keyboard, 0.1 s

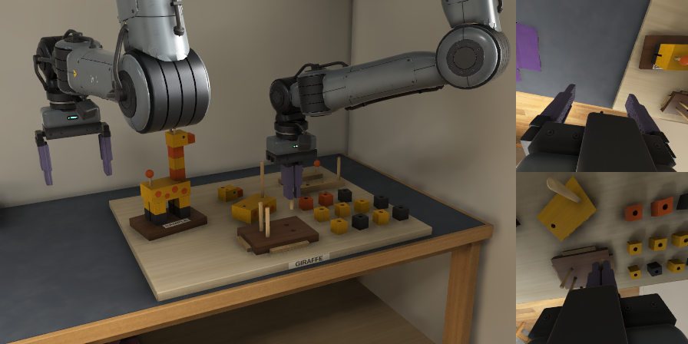R 62 423 1094, 1 100 0, 91 -1 41, 7. L -336 322 954, 0 100 0, 90 0 44, 94. Base. Camera 522, -1 33 95, 100 2 0

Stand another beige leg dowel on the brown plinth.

R> a3 f2 s7 x7
